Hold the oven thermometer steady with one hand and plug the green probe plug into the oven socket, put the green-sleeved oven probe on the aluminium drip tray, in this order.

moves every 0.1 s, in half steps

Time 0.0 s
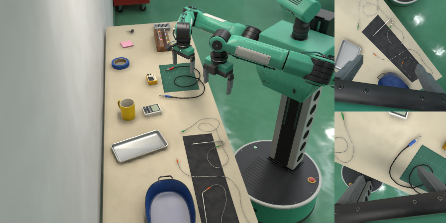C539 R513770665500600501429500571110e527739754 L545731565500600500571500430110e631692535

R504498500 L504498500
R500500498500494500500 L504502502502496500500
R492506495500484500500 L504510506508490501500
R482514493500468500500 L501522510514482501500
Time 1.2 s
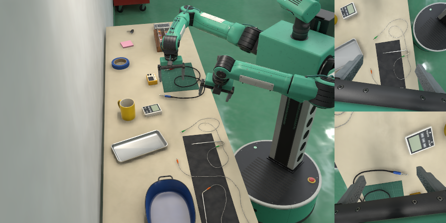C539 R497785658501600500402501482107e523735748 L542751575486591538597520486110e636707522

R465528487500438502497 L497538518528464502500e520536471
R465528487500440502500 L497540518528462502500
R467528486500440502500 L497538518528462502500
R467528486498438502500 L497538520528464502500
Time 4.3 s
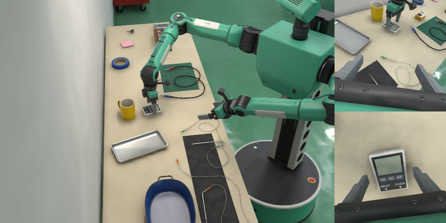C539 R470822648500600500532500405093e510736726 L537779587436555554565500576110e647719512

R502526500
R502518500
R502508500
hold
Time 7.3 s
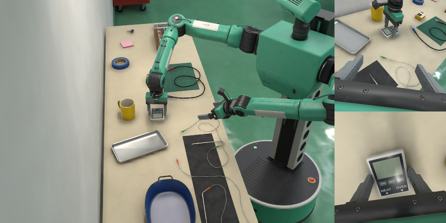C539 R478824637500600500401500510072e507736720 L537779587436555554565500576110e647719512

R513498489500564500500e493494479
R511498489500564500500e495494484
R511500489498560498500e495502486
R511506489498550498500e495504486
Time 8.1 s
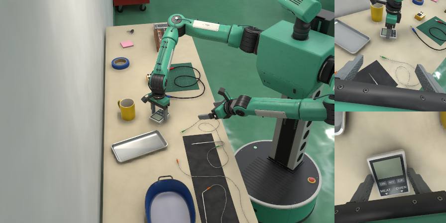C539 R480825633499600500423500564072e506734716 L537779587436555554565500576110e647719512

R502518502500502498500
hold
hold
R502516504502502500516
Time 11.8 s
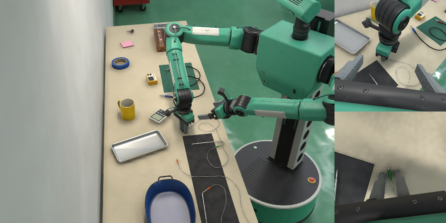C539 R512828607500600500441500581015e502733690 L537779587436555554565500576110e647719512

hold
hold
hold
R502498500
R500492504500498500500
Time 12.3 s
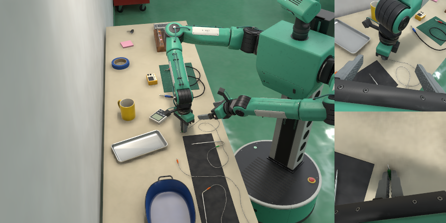C539 R512828607500600500441500580006e502733691 L537779587436555554565500576110e647719512

R497482512
R494468526500496500500
R489462541500494502500e507480545 L502498504
R482470561500490502500 L495506510
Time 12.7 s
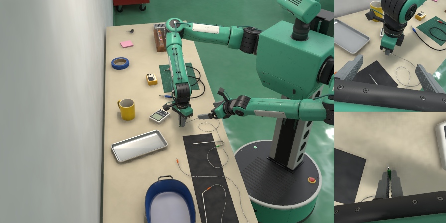C539 R510822613499600500437500578006e503731697 L537780587436555554565500576110e647719512

R474482578500488500500 L485514517
R469492590500486498500 L468528530500498500500
R469498596500486500500 L455540543
R469500598502486500500 L450546547
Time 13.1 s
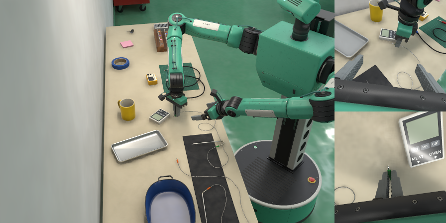C539 R503821633500600499430501571006e507733718 L528787594436555554564500577110e637720517

R467500596502486500500 L450546547
R468502584502488500500 L450546547
R469508568502490502500 L448544546500498502500
R469518546502492502500 L448544546
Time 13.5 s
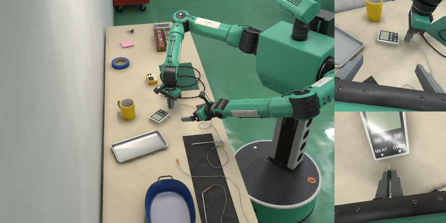C539 R495822649500600500424500565006e514738735 L517797604436555553564500577110e623725527

R470524528500494500500 L448546546
R477520512500496500500 L448546546502498500500
R485512507 L448546546
R494504502 L448544548500498502500
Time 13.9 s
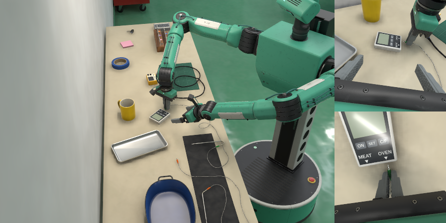C539 R490827652500600500422500563006e514739736 L504808614435554554563499577110e612736537

L450544549
L450542547
R504498500 L453540543
L464530531
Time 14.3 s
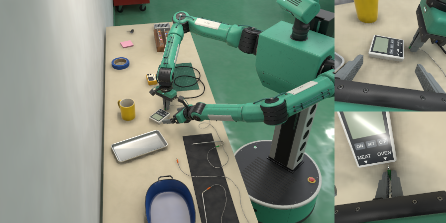C539 R490827652500600500422500563006e514739736 L493817624435554553563500577110e604750549

L478520520
L491508509
hold
hold
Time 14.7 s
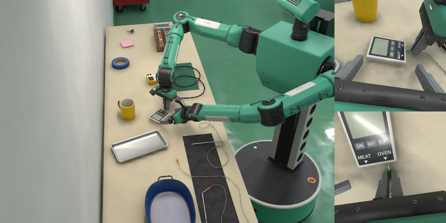C539 R490827652500600500422500563006e514739736 L491819625435554553563500578110e602755553

L504498500500498500500
hold
hold
L498500500
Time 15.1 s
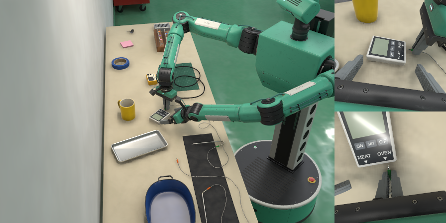C539 R490827652500600500422500563006e514739736 L491819626435554552562500578110e601754553

R502496498 L492502499
R500496498 L486508501
R500496496 L482512505
L481516511
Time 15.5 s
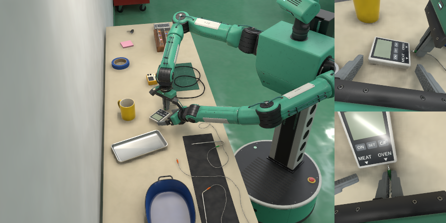C539 R490827651500600500422500563006e514739736 L487822626435555552562500578110e601760556

L483514515
R502498500 L489510513
L493506510
L498502504
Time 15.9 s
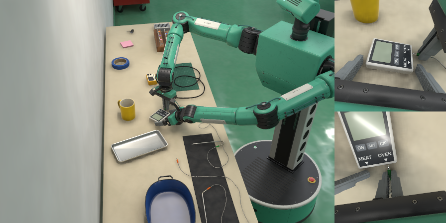C539 R490827651500600500422500563006e514739735 L484825629435555552563500578110e600765561

hold
hold
L502496500500500502476
hold
L504498500
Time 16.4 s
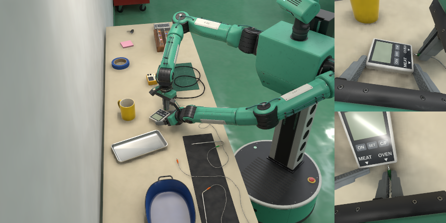C539 R490827651500600500422500563006e514739735 L484825628434554552562500578096e600766561

hold
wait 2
R502496498
R500496498
R498496496
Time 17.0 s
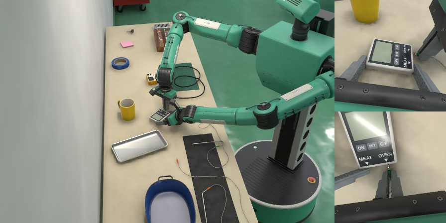C539 R489826651500600500422500563006e514739735 L484825628434554552562500578096e600766561

R498498494
R497498492 L504498502
R497498492500500502500
R495498492 L508498507500502500500
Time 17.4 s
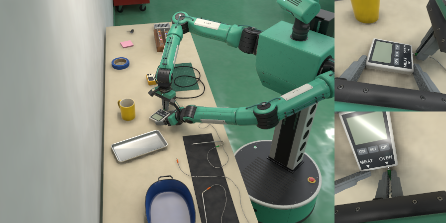C539 R488826650500600500422500563006e513739734 L484825628434554552562500578096e600765561

R495498492498500502500 L507498509500504500500
R495498492 L509498511
R495498492 L511498513
R493498491498498502500 L511498515500506500500
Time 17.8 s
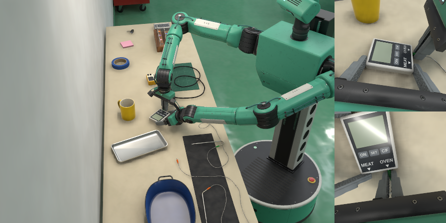C539 R488826649500600500422500563006e512738732 L484825628434554552562500579096e600765561

R495498492
hold
R497498492 L511498513
hold
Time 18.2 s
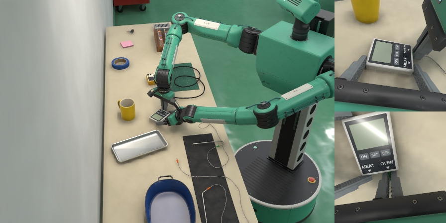C539 R487826648500600500422500562006e512738732 L484825628434554552562501579096e600765561

hold
R498498496 L511498513
L509498511
R500498498 L508498507500504500500
R502498500500500500500 L506498504500502500500
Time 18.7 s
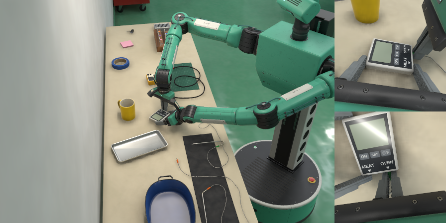C539 R487826648500600500422500562006e512739732 L484825628434554552562501578096e600765561

L504498502
R504498500 L502498500500500500500
hold
hold
R502498500 L504498500500500500500
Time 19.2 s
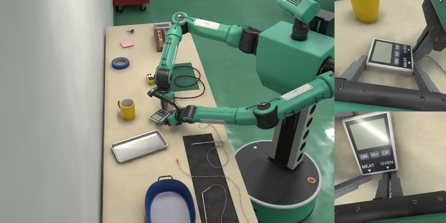C539 R487826648500600500422500563006e512739732 L484825628434554552562500578096e600765561

R502498500500500500512 L504498500500500500514
hold
hold
hold
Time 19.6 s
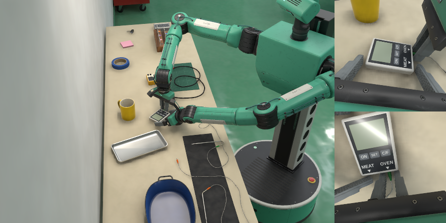C539 R487827648500600500422500563018e512739732 L484825628434554552562500578110e600766561

R502496500 L504494500
R502488500 L510488495
R502478500 L521480486
R504464500 L538464473
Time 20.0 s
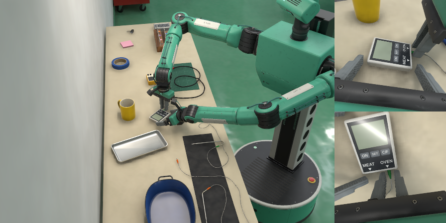C539 R487824648500600500422500563018e513738733 L487822626434554552562500578110e600762558

R506456496 L551448462
R515458487500502500500 L562438450
R526466474500506500500e491484481 L568434447
R543478455500508500500 L572432445
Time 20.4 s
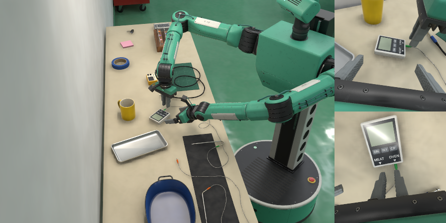C539 R491816644500600500424500565018e513736733 L499809616434554552562500579110e606743544

R559488438500510500500 L572434445
R565496431500512500500 L573442439
R565496429500512500503e473486428 L573450435
R565496429500512500500e475482426 L573460431
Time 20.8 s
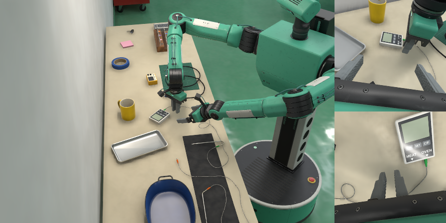C539 R504815630500600500430500571018e508733721 L515798602434554552562500579110e618726531

R567496429500512500500e478486422 L575464429
R567496431500510500500e482488420 L576466427
R567496429500510500504 L576464425
R567496429498512498500 L576466425
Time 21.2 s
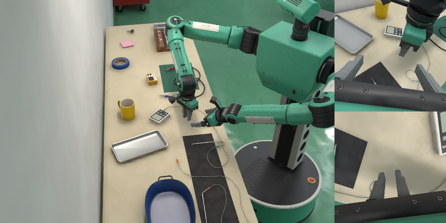C539 R518815614499600501436499577022e504730703 L530791586434554552562500579110e638725516

R567496431498512498500 L576466427e601526439
R565496431500512500500 L576468427e604528445
R565496431500512500500 L576468425e606532454
R565498429498512500500 L576468423
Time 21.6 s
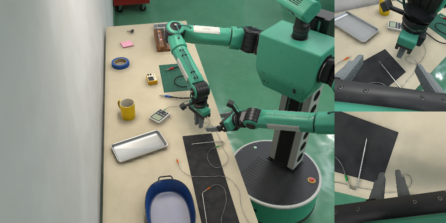C539 R532815600500600501443499582022e503728684 L546784571434554552562500579110e660728504

R565502431498510500503 L574466425
R563510434500510500500 L574466427
R559516438500510500500e515510409 L574468427
R554522442498510500500e518510415 L572466425
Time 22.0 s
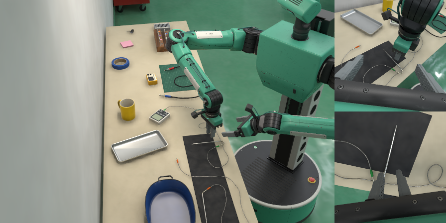C539 R545817585500600501450499586025e505730665 L562777554434554552562500579110e684734499

R552524446498510500500 L572466427
R539520459 L571468429
R526514474500504500500 L567470433
R513506489 L552476448e560506506
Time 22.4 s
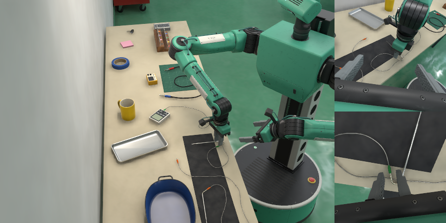C539 R553822577499600501454499589025e509732652 L578771539434554552562500578110e704737500

R504500498 L535482466e532498506
L515490485
hold
hold
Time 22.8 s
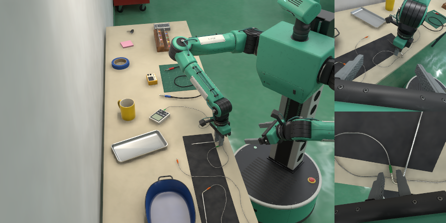C539 R553821577500600501454499589025e509733652 L581770536434554552562500578110e710737501

hold
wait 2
R500500504
R498500506 L498498506
hold
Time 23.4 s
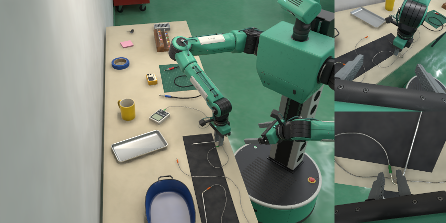C539 R553822577500600501454499589025e509733652 L580770536434554552562500578110e709737501

hold
hold
R500488502
R500474502e500486502
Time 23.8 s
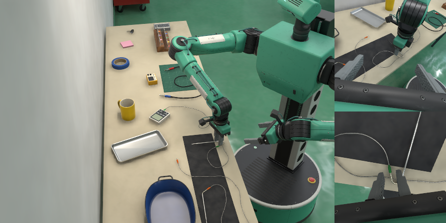C539 R552820577500600501454499589025e509733653 L580770536434554552562500578110e709737501

R500458502e502476502
R502448502e502472506
R502446502e501474508
R500444502e501470510
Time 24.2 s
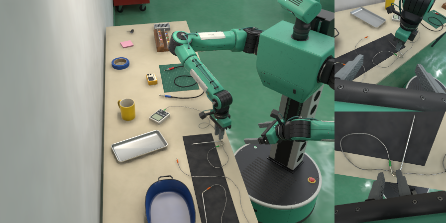C539 R552810577499600500454499589025e509727654 L580770536434554552562500578110e709737501

R500444502
R502444502
R500444504
R500444502
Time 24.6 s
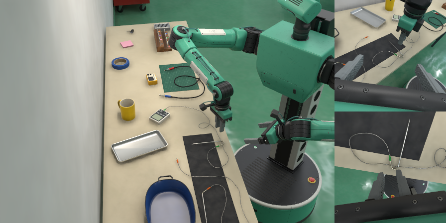C539 R552798577499600500454499589025e509721657 L580770536434554552562500578110e709736501

R500444502
R502444502
R502444502e506472506
R500444502500500500497e506472506
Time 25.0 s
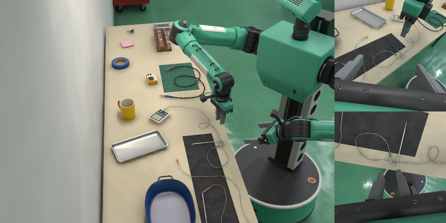C539 R552786577499600500454499589025e510715658 L580770536434554552562500578110e709736501

R500444502e506476506
R500444502e506478506
R500444502500502500500e506478506
R502444502e506478506 L500498504
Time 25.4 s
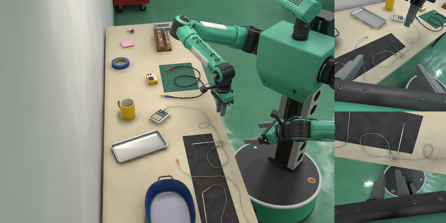C539 R552774577500600500455499589022e511710660 L580770536434554552562500578110e709736501

R502446504e508476505
R500444504
R500444502
R500444502
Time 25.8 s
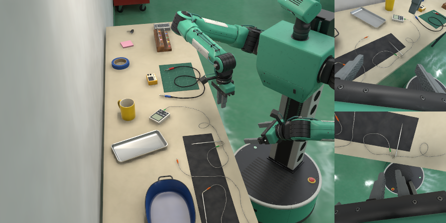C539 R552762577500600500455499589022e513704662 L580770537434554552562500578110e709736501

R502444502
R502444504
R502444502
R500444502e512476501
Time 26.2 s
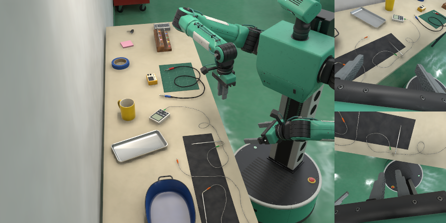C539 R552750577500600500455499589022e515700662 L580770537434554552562500578110e709736501

R500444504e512476503
R500444504e510480501
R502444502e510480499
R500446502e512480499
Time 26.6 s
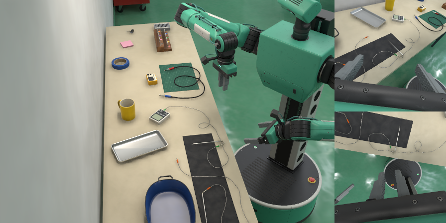C539 R552739577500600500455499589022e517695663 L580770537434554552562500578110e709736501

R500446504e512482499
R500444502e512482497
R502442502e512480495
R502444504e512482495
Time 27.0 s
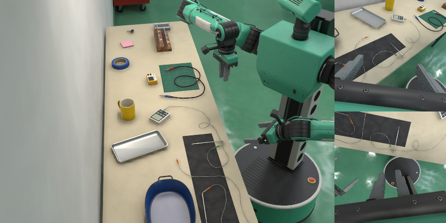C539 R552727577500600500455499589022e520690663 L580770537434554552562500578110e709736501

R500446504e514482497
R500446504e514482495
R502444502e515482493
R502444502e517480493
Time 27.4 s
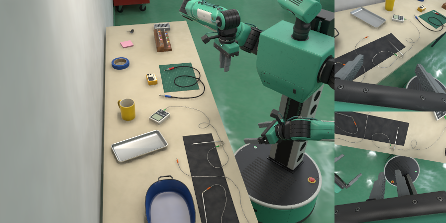C539 R552715577500600500455500589022e524686663 L580770537434554552562500578110e709736501

R500446504e517480493
R500444504e524472498
R500444504e530464500
R502444502e528468498
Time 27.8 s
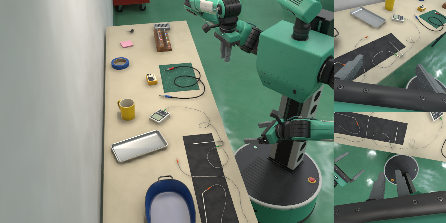C539 R552703577500600501455499589022e529679663 L580770537434554552562500578110e709736501

R502444504e525474494
R500446504e527474494
R500444502e529476492
R500444504e527480488
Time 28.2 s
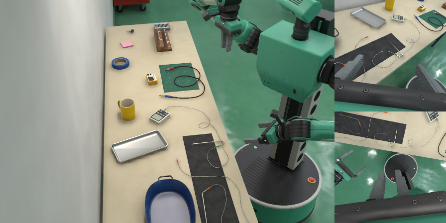C539 R552692577500600500455499589022e535673662 L580770537434554552562500578110e709736501

R500444504e531476490
R500450504e536472495
R502468504498500500500e524480496
R502488504
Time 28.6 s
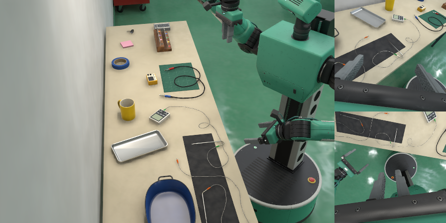C539 R553683577500600500455500589022e541668661 L581770537434554552562500578110e709736501

hold
hold
hold
hold
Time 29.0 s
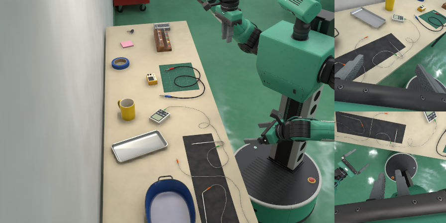C539 R552683577500600500455500589022e541668661 L580770536434554552562500578110e709736501

R502476504
R500452504500500500497e537476487
R502444502e563458491
R504444504e579450494
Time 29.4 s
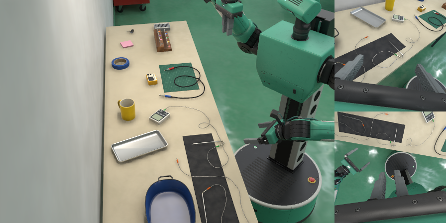C539 R552674577500600500455500589019e548663661 L580770536434554552562500578110e709736501

R502444504e591450489
R500446504e608452480
R500450504e614460472
R500466504e578478478
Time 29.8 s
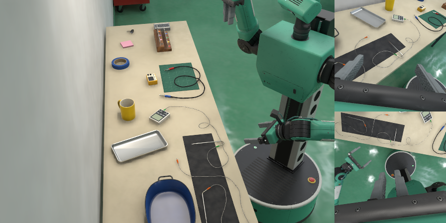C539 R552663577500600500455500589019e571652658 L580770536434554552562500578110e709737501

R500486506e529494488
R496500506500500502500
hold
hold
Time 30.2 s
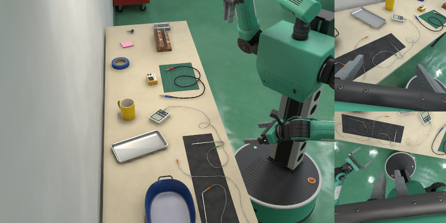C539 R552663577500600500455500589019e575651657 L580770537434554552562500578110e709736501

hold
hold
hold
R500500506
